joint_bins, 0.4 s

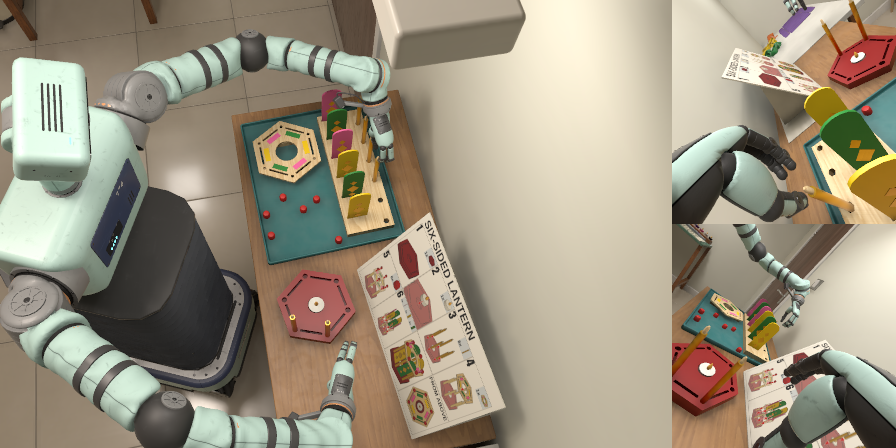R joints 100 47 -127 57 -141 -73 -87, 584 -160 200, -3 32 -95, 7 94 32, 81, tips 13 -10 103, 18 89 104, 3 90 105. L joints 44 62 -23 76 115 -84 -17, 558 367 176, 0 0 -100, -64 77 0, 23, tips 12 -21 105, 20 -57 106, 5 -57 105. Torso joints 270. Base. Camera 601 -368 1439, -7 38 -92, 97 23 2

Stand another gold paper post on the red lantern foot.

128 128 128 128 128 128 128 255 128 128 128 128 128 128 128 128 128 125 125 128 126 125 131 124 73 128 128 128 128 128 128 128 128 128 128 128 128 128
